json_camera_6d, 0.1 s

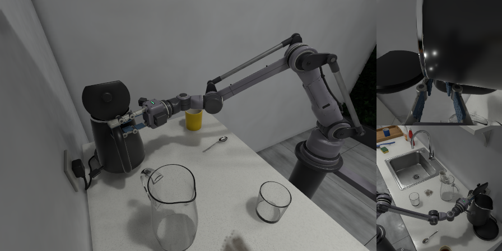R -199 9 536, -77 37 -52, -1 81 59, 24. Camera 1451, -1 -81 -58
{"arm": {"position": [-0.199, 0.009, 0.536], "rotation": [-0.639, -0.459, 0.618, -0.006, 0.806, 0.592], "gripper": 0.024}}

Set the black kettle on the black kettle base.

{"arm": {"position": [-0.221, -0.011, 0.563], "rotation": [-0.633, -0.490, 0.600, -0.029, 0.789, 0.614], "gripper": 0.000}}
